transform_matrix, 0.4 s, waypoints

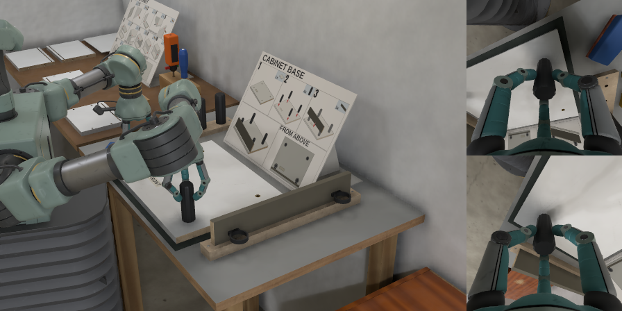R 415 -78 98, 0 0 -100, 90 44 0, 30, tips 0 -23 147, 20 12 148, -20 12 147. L 316 204 97, 0 0 -100, -47 88 0, 30, tips 0 23 147, 20 -11 147, -20 -12 147. Base. Camera 286 -1339 858, 17 87 -47, 98 -20 -3
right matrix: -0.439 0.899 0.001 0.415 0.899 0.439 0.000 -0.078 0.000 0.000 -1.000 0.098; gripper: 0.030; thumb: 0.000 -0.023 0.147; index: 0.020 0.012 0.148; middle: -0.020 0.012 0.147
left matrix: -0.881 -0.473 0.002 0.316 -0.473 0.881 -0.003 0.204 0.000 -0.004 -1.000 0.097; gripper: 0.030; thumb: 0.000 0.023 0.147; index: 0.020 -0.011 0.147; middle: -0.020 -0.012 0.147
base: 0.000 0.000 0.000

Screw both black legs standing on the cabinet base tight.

right matrix: -0.454 0.891 -0.001 0.416 0.891 0.454 -0.001 -0.079 0.000 -0.001 -1.000 0.096; gripper: 0.012; thumb: 0.000 -0.001 0.135; index: -0.007 -0.004 0.129; middle: 0.006 -0.003 0.130
left matrix: -0.874 -0.486 -0.001 0.316 -0.486 0.874 -0.005 0.204 0.003 -0.003 -1.000 0.096; gripper: 0.012; thumb: 0.000 0.002 0.135; index: -0.006 0.004 0.129; middle: 0.007 0.004 0.129
